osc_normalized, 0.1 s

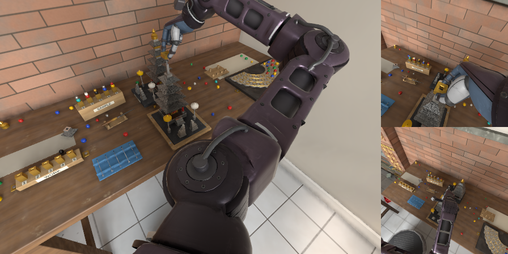R 273 -560 1084, 27 33 -90, 76 -64 0, 13, tips 13 21 104, 13 55 105, 6 38 53, -8 35 48, -18 35 43. Base. Head -75 49. Camera 69 -79 1329, 17 -63 -75, -97 -26 0

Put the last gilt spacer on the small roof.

[0.001, 0.002, -0.003, 0.000, 0.000, 0.000, 1.00, 0.000, 0.000, 0.000, 0.000, 0.000, 0.000, 0.000, 0.000, 0.000, 0.000, 0.000, 0.000, 0.000, 0.000, 0.000, 0.000, 0.000, 0.000, 0.000, 0.000]
